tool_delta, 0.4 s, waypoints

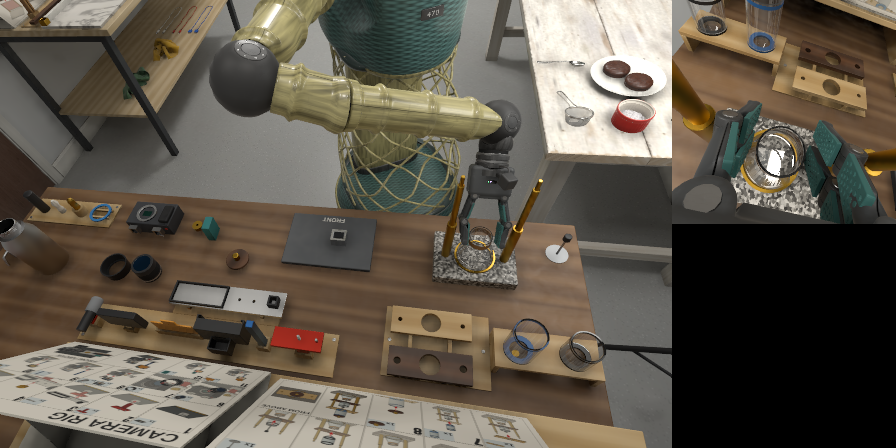R 230 726 458, -12 73 -67, -98 0 18, 58. Camera 846, -9 81 57, 99 11 0

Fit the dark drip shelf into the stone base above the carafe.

R489510420505494494500
